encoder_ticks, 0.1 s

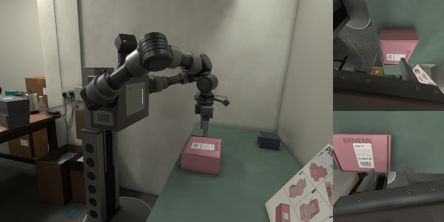R joints 123 16 -114 94 -69 32 -30, 541 -125 216, -1 7 -100, 30 -95 -7, 70. L joints 106 48 -85 115 -71 26 67, 475 191 223, 0 -49 -87, 99 -15 8, 60. Torso joints 656. Base. Camera 663 -970 493, -33 92 -23, 94 34 3
3443,2230,751,3115,1259,2408,1712,70,3248,2597,1085,3361,1240,2347,2813,60,656,0,0,2048

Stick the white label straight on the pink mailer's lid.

3471,2249,722,3070,1240,2447,1655,70,3249,2597,1085,3359,1239,2348,2812,60,655,0,0,2048
